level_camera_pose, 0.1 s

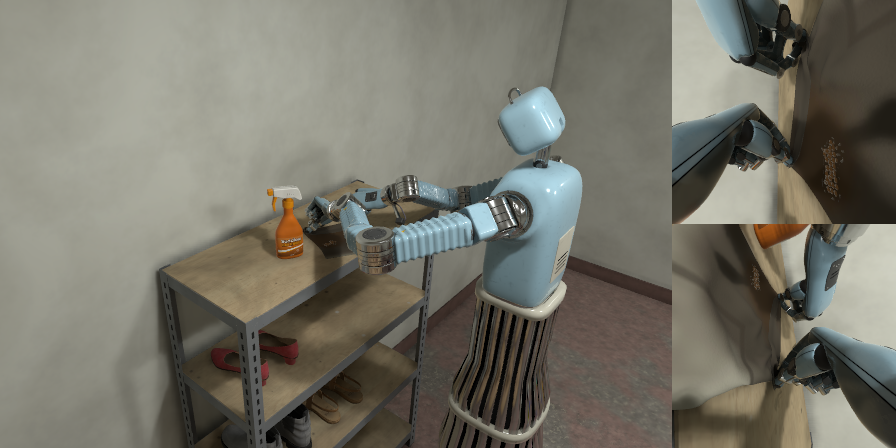R 80 813 1615, 10 82 57, -99 0 17, 0, tips 17 79 126, 19 93 127, 7 66 78, -10 65 57, -22 63 50. L -76 812 1545, -67 74 -3, 7 2 -100, 0, tips 15 -76 127, 19 -90 127, 6 -74 68, -10 -65 57, -22 -63 50. Camera 2027, 0 46 89, 100 -1 0
R520703654510582557401500517000t500500500i500500500m500500500r500500500l500500500 L481703636433574497507502400000t500500500i500500500m500500500r500500500l500500500

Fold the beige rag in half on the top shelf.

R515703654510582557401500517000t501521491i503479492m501499496l500500499 L475703637434575496507501400000t503481493i503516494m501504499r500500501l501500500
